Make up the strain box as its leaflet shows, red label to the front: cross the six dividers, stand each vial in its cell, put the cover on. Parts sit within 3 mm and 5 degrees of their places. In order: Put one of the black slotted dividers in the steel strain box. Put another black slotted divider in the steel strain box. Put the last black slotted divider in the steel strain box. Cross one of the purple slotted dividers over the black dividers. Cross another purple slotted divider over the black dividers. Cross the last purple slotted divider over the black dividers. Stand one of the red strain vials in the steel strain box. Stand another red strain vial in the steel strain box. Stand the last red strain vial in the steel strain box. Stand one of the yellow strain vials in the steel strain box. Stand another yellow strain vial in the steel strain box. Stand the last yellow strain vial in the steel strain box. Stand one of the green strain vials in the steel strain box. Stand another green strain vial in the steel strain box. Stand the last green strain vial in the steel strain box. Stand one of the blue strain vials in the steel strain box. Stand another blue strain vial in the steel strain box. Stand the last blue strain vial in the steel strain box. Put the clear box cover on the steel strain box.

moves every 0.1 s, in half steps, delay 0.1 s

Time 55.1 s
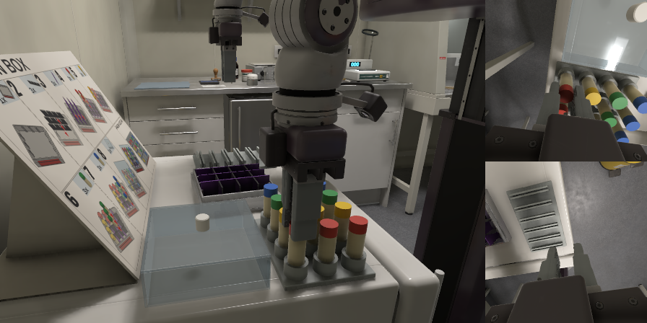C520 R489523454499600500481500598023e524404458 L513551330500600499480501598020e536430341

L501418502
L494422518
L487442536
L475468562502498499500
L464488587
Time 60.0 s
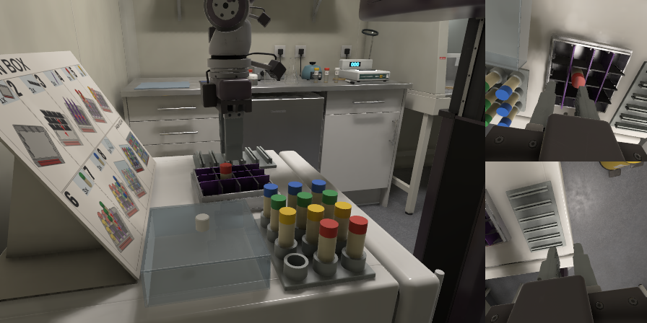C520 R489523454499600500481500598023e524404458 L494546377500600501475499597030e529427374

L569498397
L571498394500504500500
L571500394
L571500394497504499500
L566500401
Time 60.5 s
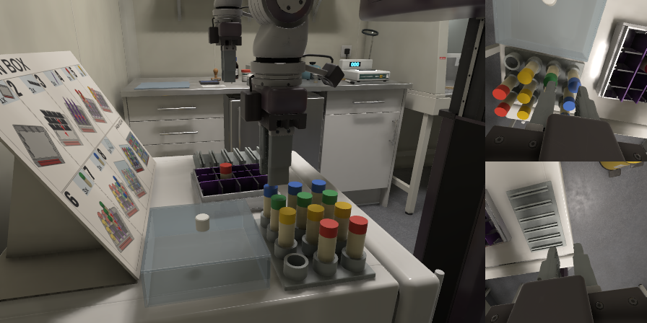C520 R489522454499600500481500598023e524404458 L512546349499600501478499598030e534423353

L558500414498502501500
L543504436
L527512463499502498500
L513514483499502498500
L506508494
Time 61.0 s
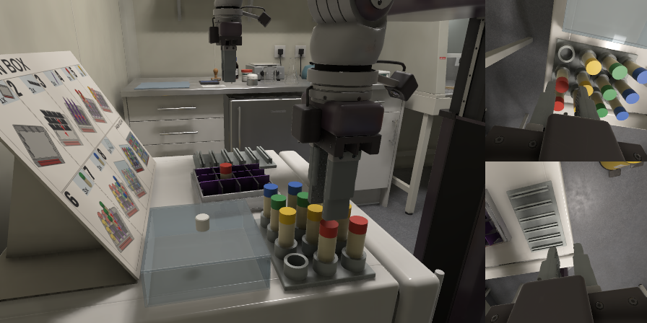C520 R489522454499600500481500598023e524404458 L523548332499600501480499598030e540424340

hold
hold
hold
L501498502
hold
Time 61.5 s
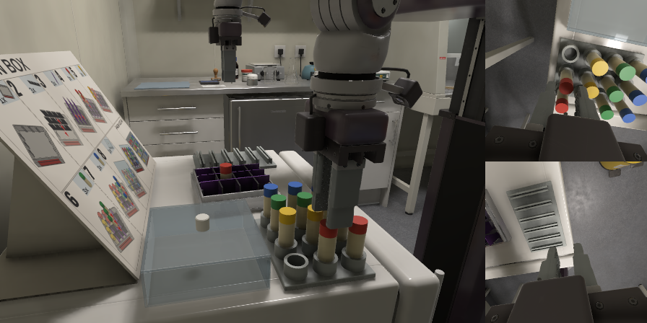C520 R489522454499600500481500598023e524404458 L523549331499600500480500598030e540424340

L499498503
hold
hold
hold
L503510501
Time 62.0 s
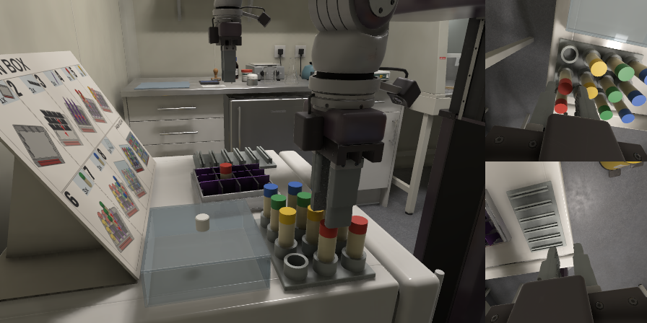C520 R489522454499600500481500598023e524404458 L523549332499600500480500598030e540424340

L503520501
L503520501
L500516500498500501500
L503510501
L501504502498500501486
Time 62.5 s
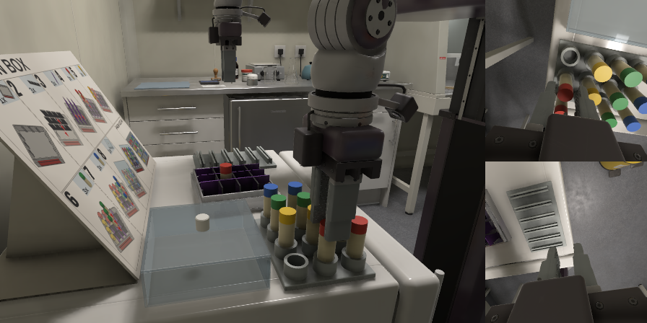C520 R489522454499600500481500598023e524404458 L523553332499600500480500598030e539429340

hold
L501498502500500500500
L502498499
L502496499
L503480501
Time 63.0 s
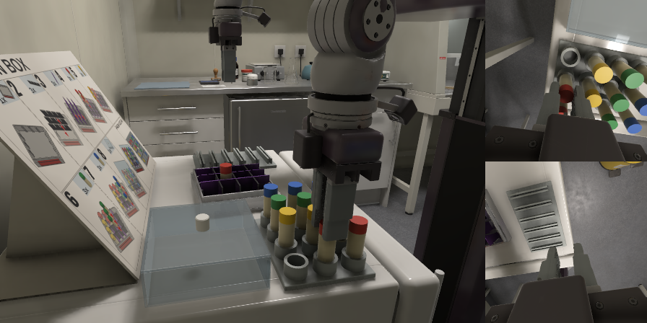C520 R489522454499600500481500598023e524404458 L523554332499600499480500598020e539429340

L501460502
L501432502
L498416504
L487426517
L472448538
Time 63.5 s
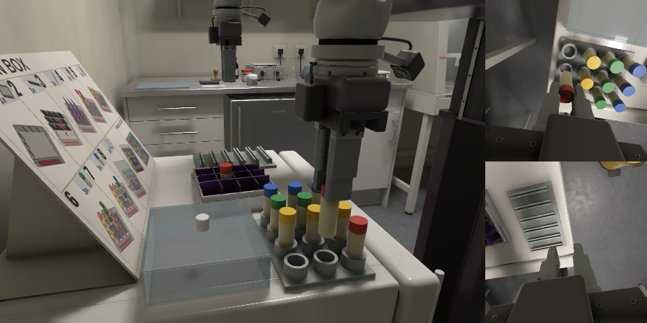C520 R489522454499600500481500598023e524404458 L522539332499600499480501598020e541417342

L450474563501498497500
L432492584502496499500
L419502598502496499500
L414502606
L416502607501496502500
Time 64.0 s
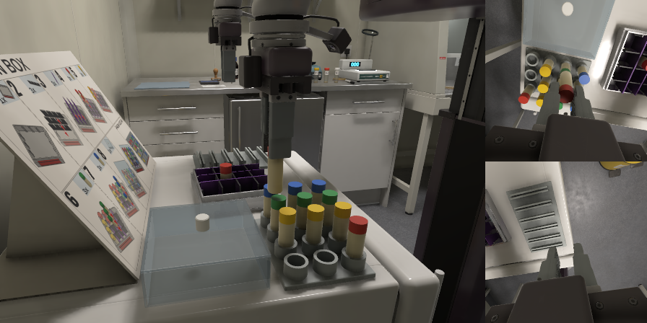C520 R489523454499600500481500598023e524404458 L504535355501600499477501597020e534415361

L416500607
L416502605503496501500
L423502596503496501500
L443502572
L464500545
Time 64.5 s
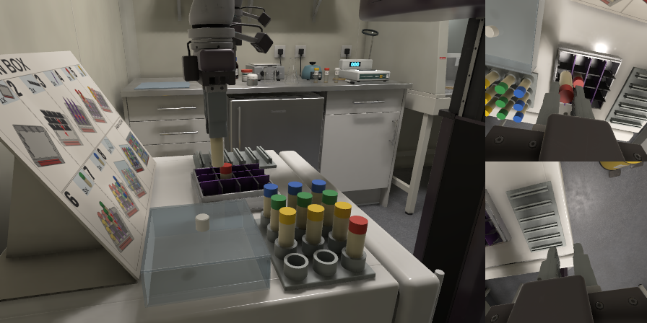C520 R489523454499600500481500598023e524404458 L484535380501600500474501597020e528425378

L485502521
L496504505
hold
L502500499
hold
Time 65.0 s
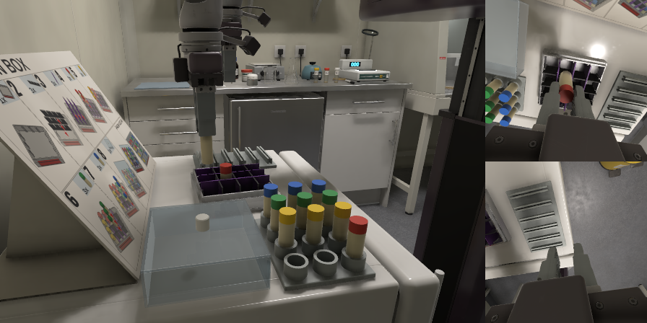C520 R489523454499600500481500598023e524404458 L481536383500600500474500597020e528427380

hold
hold
L502498499
hold
L502498496
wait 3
L503516501
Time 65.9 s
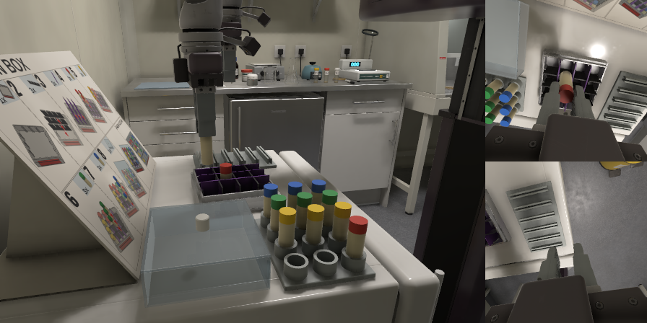C520 R489523454499600500481500598023e524404458 L481536382500600500474500597020e528427379

L504536502501498502500
L504554502
L503560501501500502500
L502556499
L502544499
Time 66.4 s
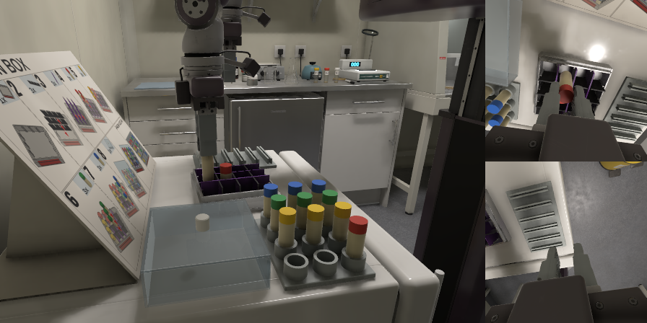C520 R489523454499600500481500598023e524404458 L481546383500600501474499596020e527437380

L504528500
L504516500
L503508501
L502504499
hold
